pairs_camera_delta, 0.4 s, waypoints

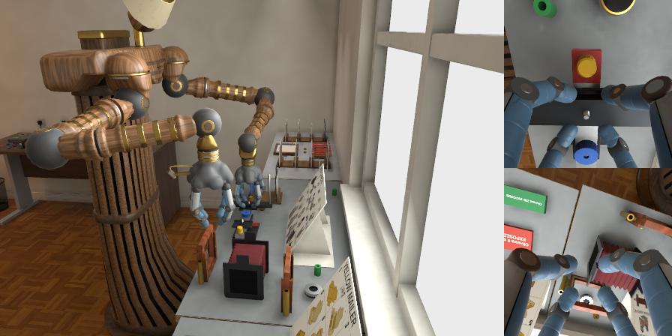R -116 145 1116, 3 94 34, 58 -29 76, 44, tips 0 -32 179, 32 0 179, 0 32 179, -32 0 179. L -12 154 1712, 3 94 34, 80 -22 56, 52, tips 0 37 177, 35 2 177, -2 -35 177, -36 -3 177. Base. Camera 835, -2 -94 -34

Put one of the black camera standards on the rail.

R: position x=+0 y=+0 z=+0 grip=-1 thumb thumb_x=+0 thumb_y=+0 thumb_z=+0 index index_x=+1 index_y=+0 index_z=+0 middle middle_x=+0 middle_y=+0 middle_z=+0 ring ring_x=-1 ring_y=+0 ring_z=+0 | L: position x=+0 y=+1 z=+0 rotation rx=-0.1 ry=-0.1 rz=+0.2 grip=+1 thumb thumb_x=+0 thumb_y=+1 thumb_z=+0 index index_x=+1 index_y=+0 index_z=+0 middle middle_x=+0 middle_y=-1 middle_z=+0 ring ring_x=-1 ring_y=+0 ring_z=+0 | base forward=+0 left=+0 turn_left=+0.0
